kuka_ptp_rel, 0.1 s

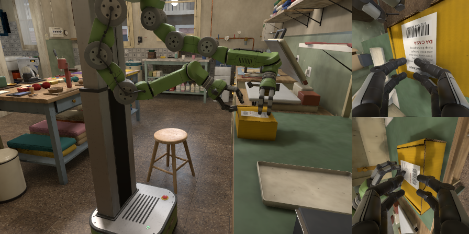R joints -36 -21 40 91 -8 -71 -128, 549 25 946, 82 11 -56, -56 -7 -83, 27, tips 18 -21 146, 18 22 146, -18 21 147, -18 -21 147. L joints -2 49 20 15 71 -106 -63, 665 27 924, -5 -61 -79, 7 79 -61, 15, tips 18 15 146, 18 -16 146, -18 -15 147, -18 14 146. Torso joints 737. Base. Camera 596 -973 1218, -30 89 -33, 95 32 0

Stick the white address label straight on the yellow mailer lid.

R: PTP_REL {A1 -1.15, A2 -0.78, A3 0.62, A4 0.83, A5 -0.69, A6 -1.98, A7 1.65}
R: GRIP(27.6)
L: PTP_REL {A1 -0.02, A2 -0.35, A3 0.86, A4 -0.08, A5 0.21, A6 -0.47, A7 0.51}
L: GRIP(32.5)
L: SET_thumb({thumb_x 0.0, thumb_y 1.5, thumb_z -0.2})
